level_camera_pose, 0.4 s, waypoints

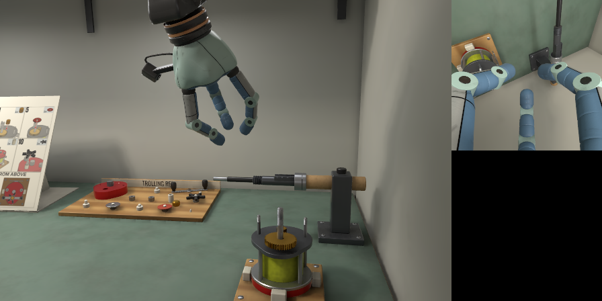R 4 81 577, 32 89 34, 72 -46 52, 31, tips 0 -24 147, 20 12 147, -20 12 147. Base. Camera 309, 0 20 98, 100 3 0
R501520394532589534572454552031t500500500i500500500m500500500 B500500500

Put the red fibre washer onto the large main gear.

R483520421527581553542441569031t500499500
